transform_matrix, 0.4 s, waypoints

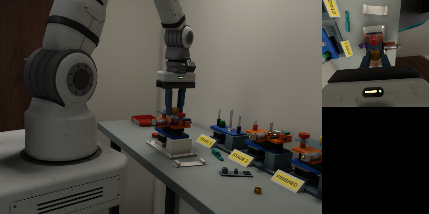R 469 103 128, -1 0 -100, -98 21 1, 29. Base. Camera -233 -660 349, 63 75 -20, 77 -64 5
matrix: -0.214 -0.977 -0.009 0.469 -0.977 0.214 -0.002 0.103 0.004 0.009 -1.000 0.128; gripper: 0.029
base: 0.000 0.000 0.000

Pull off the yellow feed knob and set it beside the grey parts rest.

matrix: -0.215 -0.977 -0.007 0.469 -0.977 0.215 -0.003 0.103 0.004 0.007 -1.000 0.126; gripper: 0.020
